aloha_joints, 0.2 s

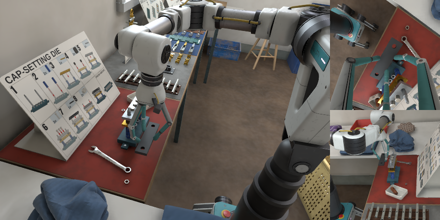R joints 89 20 -91 98 -95 88 -102, 457 49 79, 0 0 -100, 100 0 0, 48, tips 0 -23 198, 27 22 199, -26 22 198. Torso joints 312. Base. Camera 313 574 597, 15 -79 -60, -96 -25 9
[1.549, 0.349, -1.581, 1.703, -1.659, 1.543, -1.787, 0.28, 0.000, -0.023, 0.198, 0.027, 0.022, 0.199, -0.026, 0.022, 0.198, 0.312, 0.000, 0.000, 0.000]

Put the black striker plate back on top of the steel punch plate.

[1.634, 0.402, -1.518, 1.679, -1.567, 1.625, -1.866, 0.19, 0.000, 0.004, 0.188, 0.016, 0.002, 0.195, -0.017, 0.003, 0.194, 0.312, 0.000, 0.000, 0.000]
